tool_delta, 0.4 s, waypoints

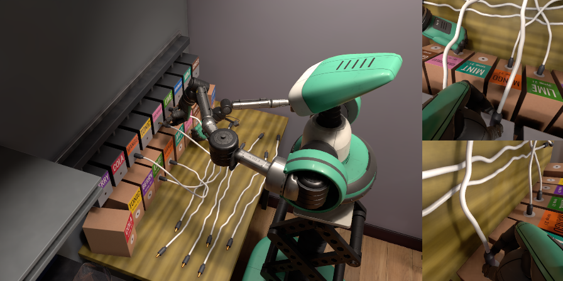R -75 1208 1346, -61 64 46, -33 32 -89, 3, tips 16 34 124, 15 61 125, 7 45 62, -10 43 56, -22 42 51. L -176 996 1174, -86 43 -27, -27 -83 -48, 4, tips 15 -34 124, 15 -61 125, 6 -45 63, -10 -44 56, -22 -42 51. Base. Camera 1264, 0 68 73, 100 0 0

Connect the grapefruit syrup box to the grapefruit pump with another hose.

R494499506499500499497t501523491i505477490m500500499r500500500l500500500 L501500500500500500496t501481493i504520492m501500499r500500500l500500500 B500500500
